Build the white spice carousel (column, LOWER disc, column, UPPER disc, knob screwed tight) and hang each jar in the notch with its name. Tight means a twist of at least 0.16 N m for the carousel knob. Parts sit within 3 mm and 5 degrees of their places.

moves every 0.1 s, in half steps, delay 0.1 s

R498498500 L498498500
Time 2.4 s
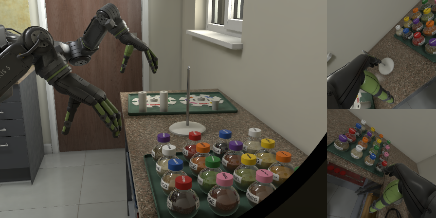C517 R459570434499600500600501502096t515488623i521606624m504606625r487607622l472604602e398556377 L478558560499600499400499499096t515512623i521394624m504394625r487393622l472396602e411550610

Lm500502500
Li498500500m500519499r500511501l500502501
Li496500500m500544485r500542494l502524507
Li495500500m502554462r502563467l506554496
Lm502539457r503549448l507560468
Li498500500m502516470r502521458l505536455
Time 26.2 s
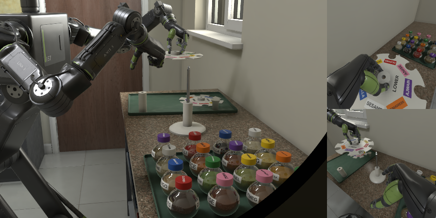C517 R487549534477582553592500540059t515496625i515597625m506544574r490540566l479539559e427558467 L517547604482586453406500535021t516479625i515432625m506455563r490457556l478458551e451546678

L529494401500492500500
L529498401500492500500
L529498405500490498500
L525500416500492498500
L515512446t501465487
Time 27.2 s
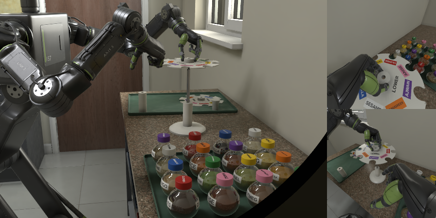C517 R487549534477582553592500540059t515496625i515597625m506544574r490540566l479539559e427558467 L526550578486586452404500527021t514479624i515432625m506455563r490457556l478458551e464548658

hold
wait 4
L498498500
L498504500
L496508499
L496508499
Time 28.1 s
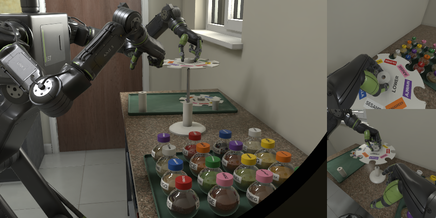C517 R487549534477582553592500540059t515496625i515597625m506544574r490540566l479539559e427558467 L526551578486586452404500527021t514479624i515432625m506455563r490457556l478458551e464548658

L498506498e500498502
L498506500
L496506501
L496508499
L498508500
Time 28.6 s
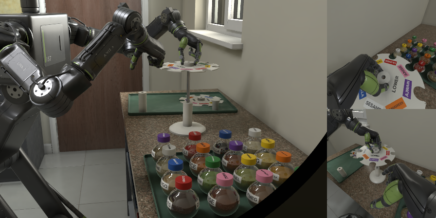C517 R487549534477582553592500540059t515496625i515597625m506544574r490540566l479539559e427558467 L526554577486586452404500527021t514479624i515432625m506455563r490457556l478458551e463549659

L498508500
L498508500
L496508501
L496504501
L498500500
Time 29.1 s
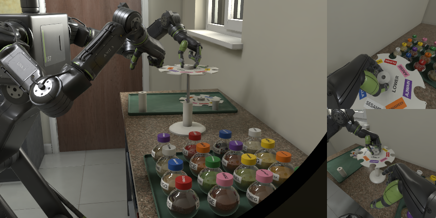C517 R487549534477582553592500540059t515496625i515597625m506544574r490540566l479539559e427558467 L526557577486586452404500527021t514479624i515432625m506455563r490457556l478458551e463550659

hold
hold
hold
L498514500
L498536500
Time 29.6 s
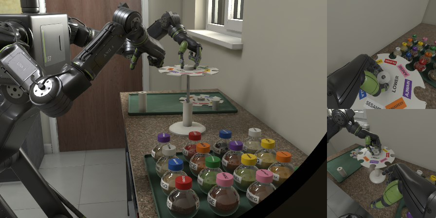C517 R487549534477582553592500540059t515496625i515597625m506544574r490540566l479539559e427558467 L526559577486586452404500527021t514479624i515432625m506455563r490457556l478458551e462551659

L496554501
L496562501
L496570501
L496574501
L498574500
